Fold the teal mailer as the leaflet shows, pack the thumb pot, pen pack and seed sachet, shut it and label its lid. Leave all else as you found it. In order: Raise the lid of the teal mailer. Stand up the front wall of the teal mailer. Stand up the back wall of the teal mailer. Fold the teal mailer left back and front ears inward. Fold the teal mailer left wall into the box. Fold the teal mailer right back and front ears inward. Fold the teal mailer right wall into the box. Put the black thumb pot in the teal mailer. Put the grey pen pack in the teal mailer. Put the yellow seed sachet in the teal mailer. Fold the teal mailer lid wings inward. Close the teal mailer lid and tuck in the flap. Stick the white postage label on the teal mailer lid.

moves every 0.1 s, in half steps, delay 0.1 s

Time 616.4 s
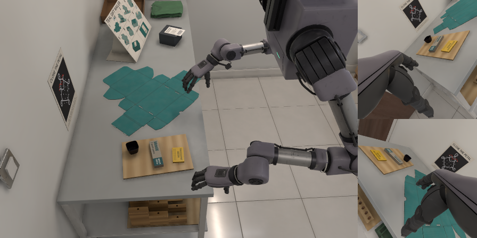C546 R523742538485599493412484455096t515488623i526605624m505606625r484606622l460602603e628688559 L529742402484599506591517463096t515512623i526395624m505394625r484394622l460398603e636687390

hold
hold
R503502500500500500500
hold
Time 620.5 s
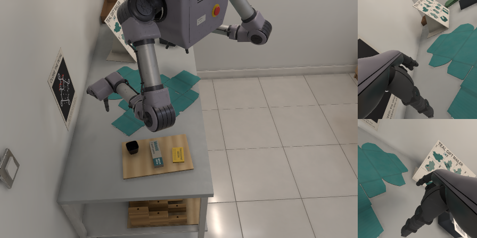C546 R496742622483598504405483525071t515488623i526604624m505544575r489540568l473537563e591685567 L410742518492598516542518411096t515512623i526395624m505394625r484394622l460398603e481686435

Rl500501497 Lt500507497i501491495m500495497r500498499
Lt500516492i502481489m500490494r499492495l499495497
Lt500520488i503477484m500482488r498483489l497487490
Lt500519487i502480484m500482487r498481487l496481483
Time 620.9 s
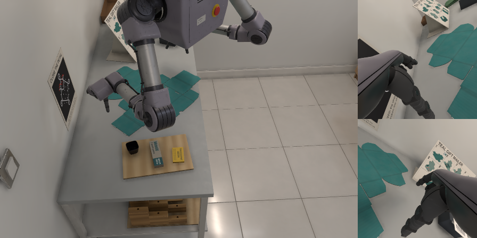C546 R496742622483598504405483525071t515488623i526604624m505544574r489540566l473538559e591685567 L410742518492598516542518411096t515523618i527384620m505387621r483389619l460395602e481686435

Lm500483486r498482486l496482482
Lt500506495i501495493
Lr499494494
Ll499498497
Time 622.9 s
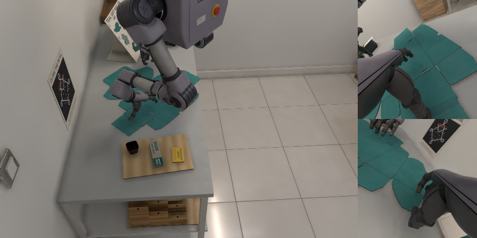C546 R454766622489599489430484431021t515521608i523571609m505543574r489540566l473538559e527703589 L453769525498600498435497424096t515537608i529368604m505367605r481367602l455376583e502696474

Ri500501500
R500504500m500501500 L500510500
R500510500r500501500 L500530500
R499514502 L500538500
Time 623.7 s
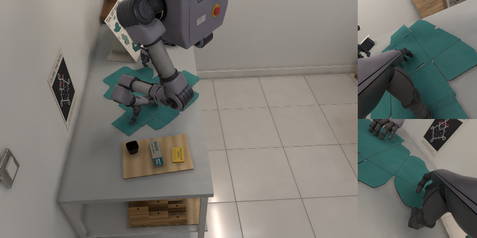C546 R455770622489599489429484431022t515521608i523571609m505544574r489540566l473538559e526703590 L452776525499600498435498424096t515537608i529368604m505365603r481367602l455376583e499697474

Lt500501499m500502503
R502500501
Lm500503504
hold
Li500500501m500503505
R500502500 Lm500504505
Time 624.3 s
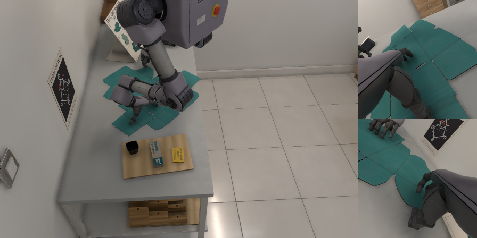C546 R454771622489599489429484431022t515521608i523571609m505544574r489540566l473538559e526703590 L452776526499600499434499424096t516538606i529368604m505365603r481367602l455376583e498697474

R497518497 Lt499500500m500504505
R494532495
R494524495 L501514498i500501500m500505505
hold
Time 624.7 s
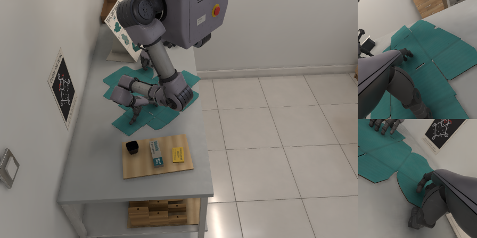C546 R454775621489599489429484431021t516521607i523571609m505544574r489540566l473538559e524703590 L452776526499600500434499424096t516538606i529367605m505365604r481367602l455376583e498697473

Lm500505505
Rt499500502 L501514498
Lm500505506
R496504492t499499502 Lt498500500m500506506
R490502487
R485502480t499500502
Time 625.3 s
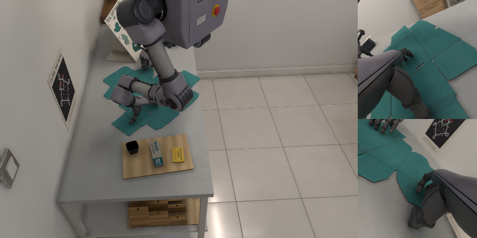C546 R453775621490599489429485431022t516521608i523571609m505544574r489540566l473538559e523703590 L452776526500600500434500424096t516538606i529368604m505366605r481367602l455376583e498697473

R484502479
R489502483
Lm500507505
R496502489t501504500
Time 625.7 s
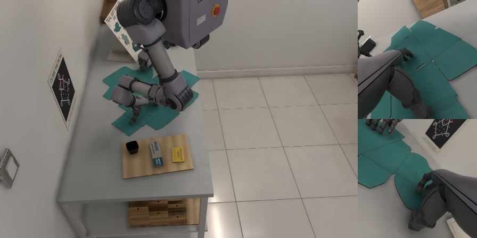C546 R451774618490599490429486431025t514518610i523571609m505544574r489540566l473538559e522703587 L452776526500600500435500424096t516538606i529368604m505365605r481367602l455376583e498697473

R498498490
R496494492t502506499 Lt497499500m500508506
R496492492499500502500t503507498 Li500499500m500509506
R498492493t504508498
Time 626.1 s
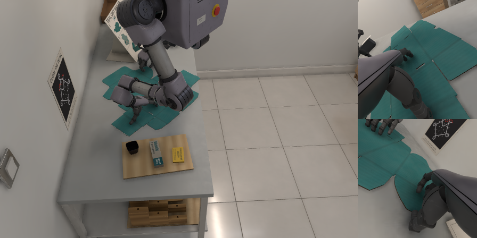C546 R451774618489599489429485431026t513516610i523571609m505544574r489540566l473538559e522703587 L452776526499600500435499424096t516538606i529368604m505365604r481367602l455376583e498697473

R498496493t504509497 Lt496499500
Rt504510497 Lm500510506
Rt504511497
Rt503511497 Li500501500m500510507
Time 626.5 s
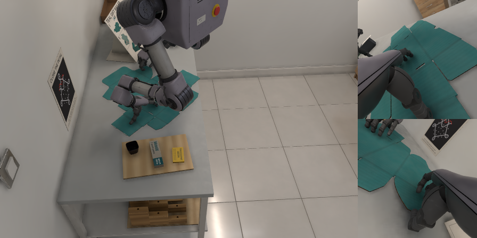C546 R450773618489599490429485431025t515517609i523571609m505544574r489540566l473538559e522703587 L452776526499600500435499424096t516538606i529367604m505365604r481367602l455376583e498697473

R496494492 Lm500510507
R496486489t503511497 Lm500511507
R493480486 Lt495499500
R495478493t499499501
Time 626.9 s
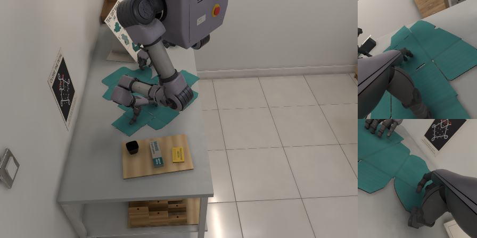C546 R450771617489599489429484431017t517525607i523571609m505544574r489540566l473538559e522703586 L452776526499600500436499424096t516538606i529368604m505365604r481367602l455376583e498697473

R492476494t498494502 Lm500512507
R491474489t498493502
R488476487 Lm500513507
R487478484 Lt495499501m500513508
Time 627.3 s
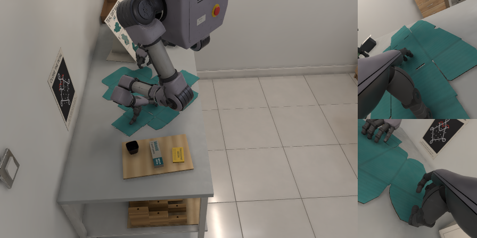C546 R448766615489599489429484431019t516523608i523571609m505544574r489540566l473538559e522704583 L452776526499600500436499423096t516538606i529368604m505365604r481367602l455376583e498697473

R487482484
R488486487 Lm500514508
R502480501
R519470521 Lt495498501
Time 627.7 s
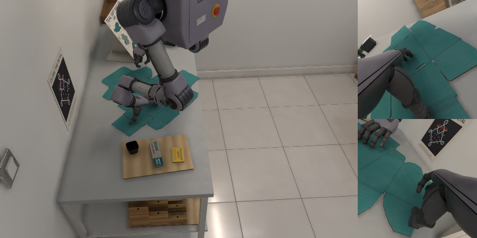C546 R445762611489599489429484431021t516521608i523571609m505544574r489540566l473538559e520704580 L452776526499600500436499423096t515538606i529368604m505365604r481367602l455376583e498697473

R538480542499500502500 Lm500515508
R552500557497500503500
R559514563496500502500
R561516564495500503500 Lt496498501m500515508
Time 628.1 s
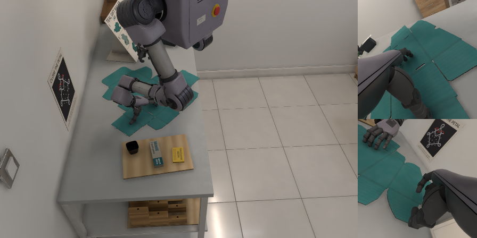C546 R452759619488599489429483431021t516521608i523571609m505544574r489540566l473538559e527704587 L452776526499600500436499423096t515538606i529368604m505365604r481367602l455376583e498697473

R558516562496500505500 Lm500516509
R558522562495500506500
R545538549490500512500
R533562538485500518500
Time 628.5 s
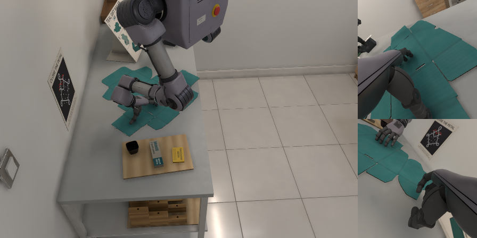C546 R465763633485598485430478432021t516521608i523571609m505544574r489540566l473538559e537701601 L452776526500600500436500423096t515538606i529368604m505366604r481367602l455376583e498697473

R522554524486500514500 Lm500516509
R508522509495500506500
R502504501499500502500
R500500500 Lm500517509
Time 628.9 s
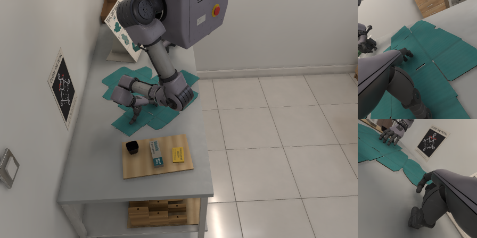C546 R469772638475594476433466434021t516521608i523571609m505544574r489540566l473538559e534697610 L452776526500600500436500423096t515538606i529368604m505366605r481367602l455376583e498697473

Lt497498501
hold
hold
R475494474505500494500
R449488449512498489500
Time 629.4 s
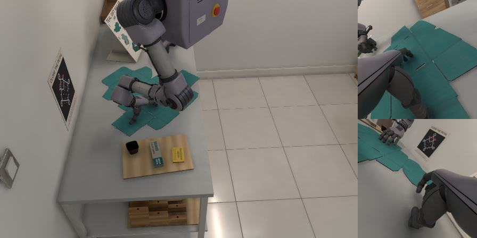C546 R469772638476594476433466434021t516521608i523571609m505544574r489540566l473538559e534697610 L452776526500600500436500424096t515538606i529368604m505366605r481367602l455376583e498697473

R435486437514498486500 L500516494495502503500
R438488443514498486500
R449500452510498488500
R461512462508500491500 Lm500517508
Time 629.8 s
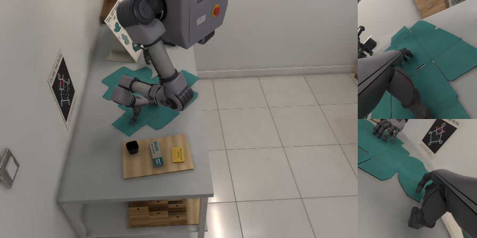C546 R456769625486598486431480430021t516521608i523571609m505544574r489540566l473538559e529702596 L452776526499600500436500424096t515538606i529368604m505366605r481367602l455376583e498697473

R478512479 Lm500518509
R492506491501500498500 Lt498498502
R500500500
hold
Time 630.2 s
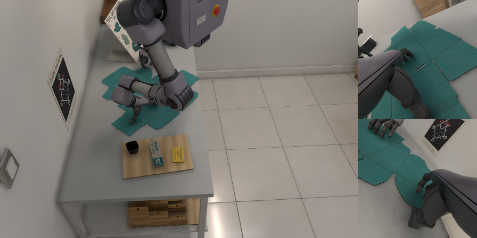C546 R452771622489599489431484430021t516521608i523571609m505544574r489540566l473538559e523702591 L453776526499600500436500424096t515538606i529368604m505366605r481367602l455376583e498697473

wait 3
R501502498
Lt499498502
hold
hold
R498516496
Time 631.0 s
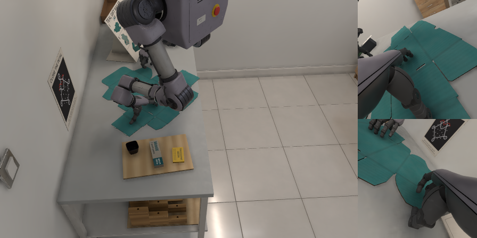C546 R452771622489599489431484430021t516521608i523571609m505544574r489540566l473538559e523703591 L452776526499600500435500424096t515538606i529368604m505366605r481367602l455376583e498697473

R495532493
R495524493
hold
hold
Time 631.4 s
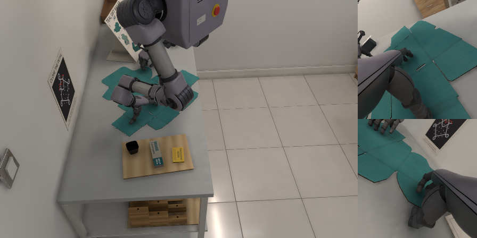C546 R452775621489599489431484430021t516522607i523571609m505544574r489540566l473538559e521702591 L452776526499600500435500424096t515538606i529368604m505367605r481367602l455376583e498697473

R496504492t499499502 Lt498497502
R492502485
R484502479t499498502
R482504475
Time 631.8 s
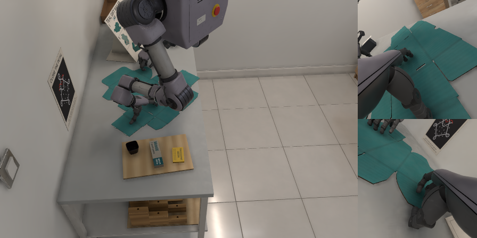C546 R451775620489599489431485430021t515521608i523571609m505544574r489540566l473538559e521702590 L452776526499600500435500424096t515538606i529368604m505367605r481367602l455376583e498697473

R487504481
hold
R497502487t501503500
R497498487 Lm500515509
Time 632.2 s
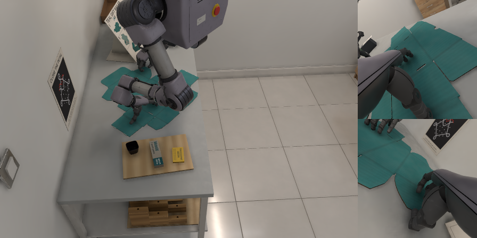C546 R449775618490599490430485430024t514518609i523571609m505544574r489540566l473538559e519702588 L452776526500600501435500424096t516538606i529368604m505368605r481367602l455376583e498697473

R496496489t502504499 Lt497497502
R498492490t503506499 Lm500515509
Rt503507498 Lm500514509
Rt504508497
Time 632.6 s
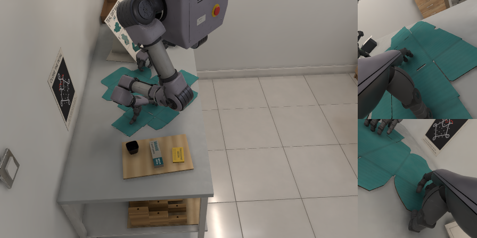C546 R448773617489599489431485430026t513516610i523571609m505544574r489540566l473538559e520703587 L452776526500600501435500424096t516538606i529368604m505368606r481367602l455376583e498697473

Rt504509497 Lt496497502
Rt504510497
R498498490t504511497 Lm500513508
R496492489t504511497
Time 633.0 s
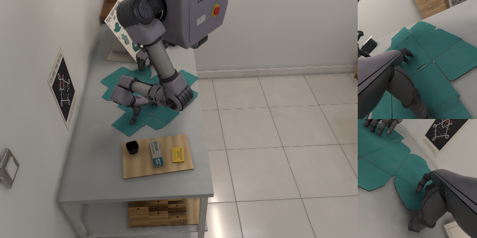C546 R448773618489599489431485430026t514517609i523571609m505544574r489540566l473538559e520703587 L452776526500600501436501424096t516538606i529368604m505368606r481367602l455376583e498697473

R495486488t504512497
R494480485t505512497 Lm500512507
R491478482t504512497
R492476488t499499501 Lm500512507
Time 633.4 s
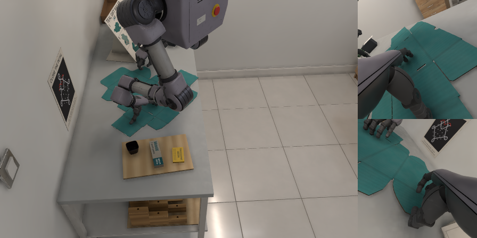C546 R448770616489599489431484430017t517526607i523571609m505544574r489540566l473538559e520703586 L452776526500600501436501423096t515538606i529368604m505368606r481367602l455376583e498697473

R491476489t497494502 Lm500511507
R489476485t497493502
R487480484
R489484485 Lm500510506
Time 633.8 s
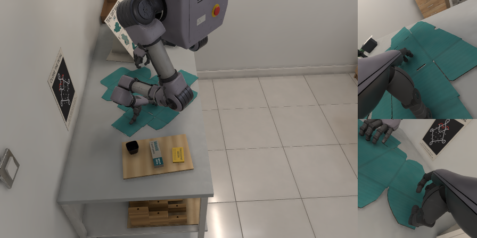C546 R445765613489599489431484430019t516524608i523571609m505544574r489540566l473538559e519703582 L452776526500600501436501423096t515538606i529368604m505368606r481367602l455376583e498697473

R493486489t500499500
R508476506 Lt497497503
R524470528 Lm500510506
R541484548499500502500 Lm500510506
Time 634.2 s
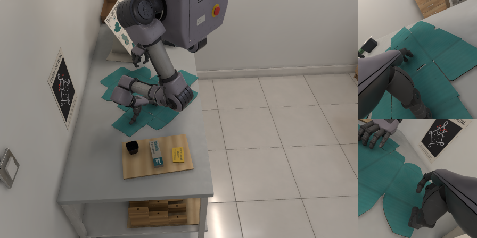C546 R444761611489599489431484430021t515522608i523571609m505544574r489540566l473538559e519703580 L452776526500600501436500423096t515538606i529368604m505367606r481367602l455376583e498697473

R552504559497500503500 Lt497497502
R560516566497500503500 L503516497
R560516566496500505500 Lm500509506
R558518565496500505500
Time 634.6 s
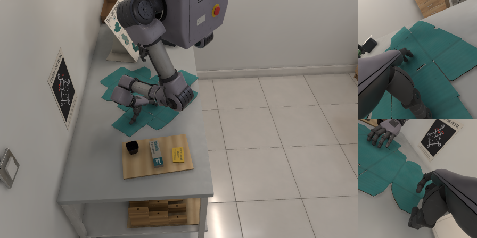C546 R454760623487598488431482430021t515522608i523571609m505544574r489540566l473538559e529703591 L452776526499600501436500423096t515538606i529368604m505368605r481367602l455376583e498697473

R553524561493500505500
R542544546487500512500
R530562533483500517500 Lm500508506
R516546519488500514500
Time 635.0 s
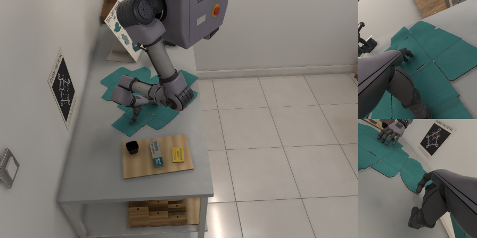C546 R465766636482596481432473431021t515522608i523571609m505544574r489540566l473538559e535699605 L452776526500600501436500423096t515538606i529368604m505368605r481367602l455376583e498697473

R506516508 Lt498497502
hold
hold
R475496474505498494500 Lm500507506
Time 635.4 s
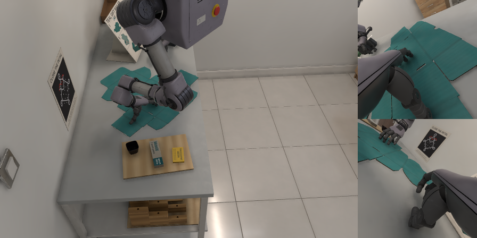C546 R467772638476594476434466433021t515522608i523571609m505544574r489540566l473538559e531697611 L452776526499600501436500423096t515538606i529368604m505367605r481367602l455376583e498697473

R450488448510498488500
R438486437513498485500
R444488442514498486500 Lt498497502
R450500450512498489500
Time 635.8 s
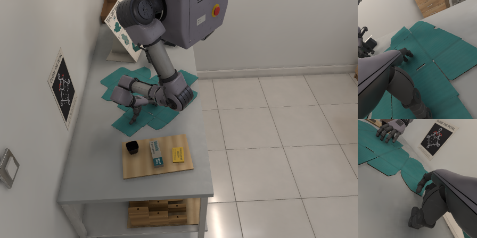C546 R459770629483597482433475430021t515521608i523571609m505544574r489540566l473538559e528700601 L452776526499600500436500423096t515538607i529368604m505367605r481367602l455376583e498697473

R463512461509500492500
R478510479507500495500
Lm500507505
R502502501
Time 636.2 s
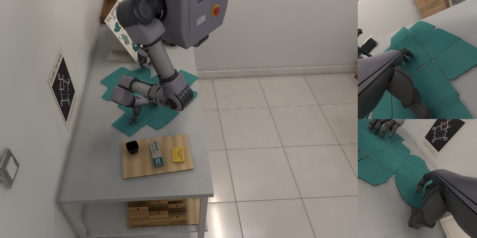C546 R450771621489599489432484428021t515521608i523571609m505544574r489540566l473538559e521702591 L452776526499600500436500423096t515537607i529368604m505367605r481367602l455376583e498697473

hold
R500502500
R498516496 Lt498498502
R495530493
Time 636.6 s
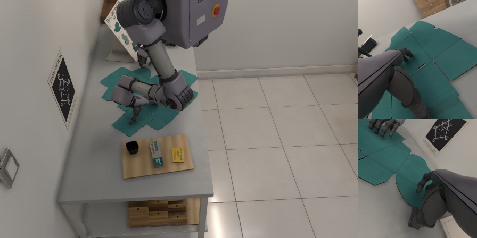C546 R450772621489599489432485428021t515521608i523571609m505544574r489540566l473538559e521702591 L452776526499600500436500423096t515537607i529368604m505367605r481367602l455376583e498697473

R497522495 Lm500506505
hold
R503506497
Rt499499502
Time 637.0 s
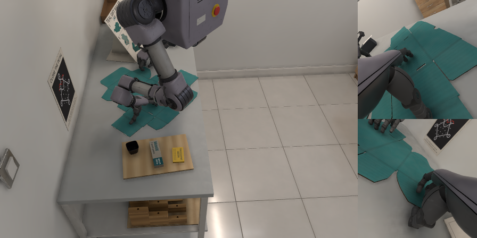C546 R449775620489599490432485428021t516522607i523571609m505544574r489540566l473538559e519702591 L452776526499600500436500423096t515538606i529368604m505367605r481367602l455376583e498697473

hold
R496504492t499498502 Lm500505505
R492504485497500500500t499498502
R487504478t499499502
R487504476
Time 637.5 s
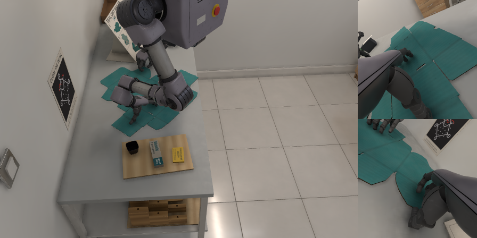C546 R448775619490599489432485428022t515521608i523571609m505544574r489540566l473538559e518702590 L452776526499600500436500423096t515538607i529368604m505367605r481367602l455376583e498697473

R490504478
Rt500502501 Lm500505505
R497504487
R497500487t502504500
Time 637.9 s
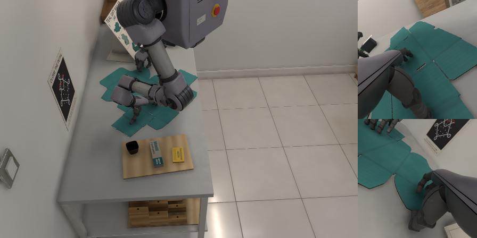C546 R446774617490599490432486428025t514517610i523571609m505544574r489540566l473538559e517702588 L452776526499600500436500423096t516538606i529368604m505366605r481367602l455376583e498697473

R499496489t502506499 Lt496497502
R499494489
Rt503509498
Rt504510497 Lt496497502
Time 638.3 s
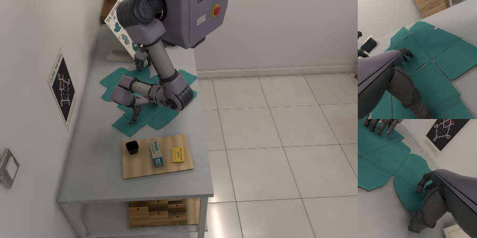C546 R446773617489599489432485428027t513515610i523571609m505544574r489540566l473538559e517702587 L452776526499600500436500423096t516538606i529368604m505366605r481367602l455376583e498697473

R499500492t504511496
Rt505512496 Lt495497502
Rt505513496
R497496487t505513496 Lm500506505
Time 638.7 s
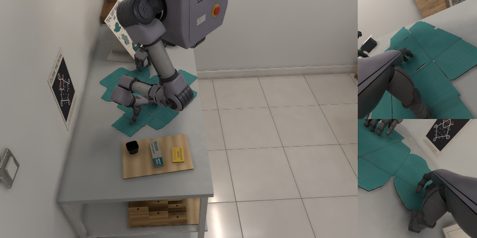C546 R446773617489599489432485428026t514516609i523571609m505544574r489540566l473538559e517702588 L452776526499600500436500423096t516538606i529368604m505366605r481367602l455376583e498697473

R496488486t505514496
R496482483t505513497
R496478492t500500501
R494476492t497493503 Lm500508506
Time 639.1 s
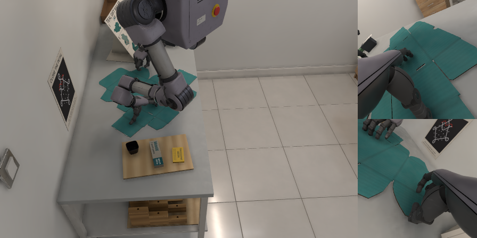C546 R445770615489599489432484428013t519530605i523571609m505544574r489540566l473538559e517702586 L452776526499600500436499423096t515538606i529368604m505365605r481367602l455376583e498697473

R491476489 Lm500509506
R490478487t498495501
R490480487
R489484485 Lm500509506
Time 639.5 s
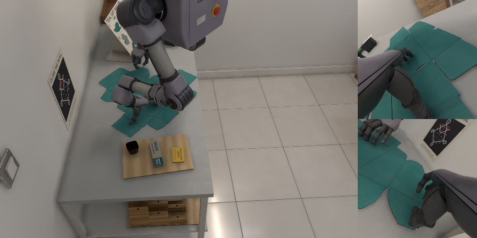C546 R443765612489599489432484428020t516522608i523571609m505544574r489540566l473538559e517703583 L452776526499600500436500423096t515538606i529368604m505365605r481367602l455376583e498697473

R490486487t500499500 Lm500510506
R502478501
R518468523
R536478544
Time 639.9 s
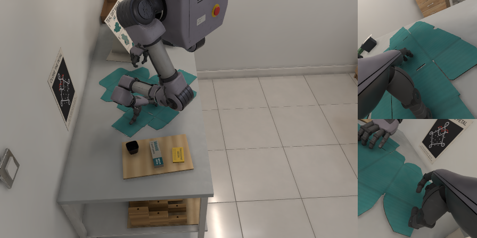C546 R442760611489599489432484428021t516521608i523571609m505544574r489540566l473538559e516703580 L452776526499600500436499423096t515538606i529368604m505365604r481367602l455376583e498697473

R550500558497500503500 Lm500511506
R560514566 Lm500511507
R557516566496500505500
R555516565496500505500 Lm500511507
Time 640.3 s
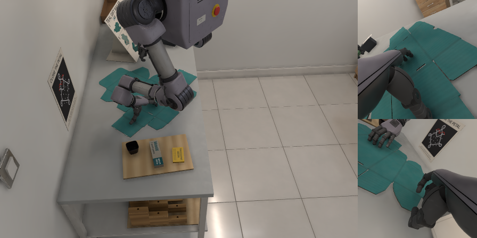C546 R453760624488598487433482428021t516521608i523571609m505544574r489540566l473538559e525703590 L452776526499600500436499423096t515538606i529368604m505365604r481367602l455376583e498697473

R555520565493500505500
R544536550489500509500 Lm500512507
R532558540484500516500
R519554524484500516500 Lm500512508
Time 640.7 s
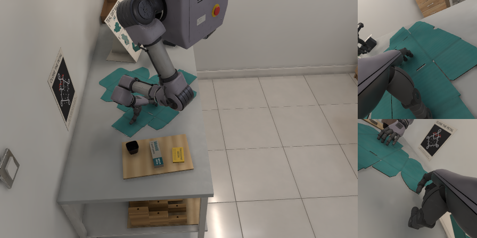C546 R463767636482596480434473430022t516521608i523571609m505544574r489540566l473538559e532699604 L452776526499600500436499423096t515538606i529368604m505366604r481367602l455376583e498697473

R509526511
R504506501 Lt496496503m500513508
hold
R500500500500500500500
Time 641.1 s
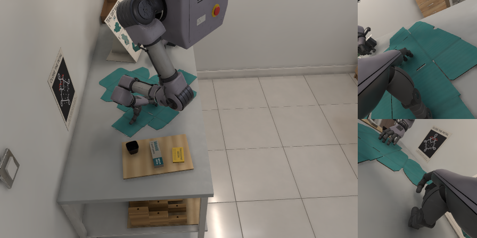C546 R464772638476594475436466432022t516521608i523571609m505544574r489540566l473538559e528696611 L452776526499600500436499423096t515538606i529368604m505365604r481367602l455376583e498697473

hold
Lt497496503
R490498487503500497500 Lm500514508
R466494463508498491500
R447488442513498488500
